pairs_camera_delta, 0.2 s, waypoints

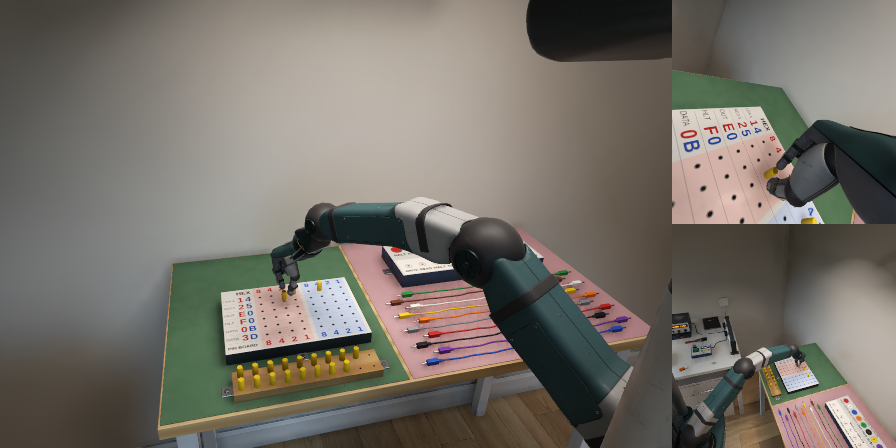R -114 144 1072, -3 89 45, -66 -35 66, 8, tips 15 31 124, 16 61 125, 7 45 62. Camera 692, 3 -89 -45

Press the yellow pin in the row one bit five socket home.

position x=+7 y=+1 z=-5 rotation rx=+0.0 ry=+0.1 rz=+0.0 grip=+2 thumb thumb_x=+0 thumb_y=+0 thumb_z=+0 index index_x=-1 index_y=+3 index_z=+0 middle middle_x=+0 middle_y=-1 middle_z=+4
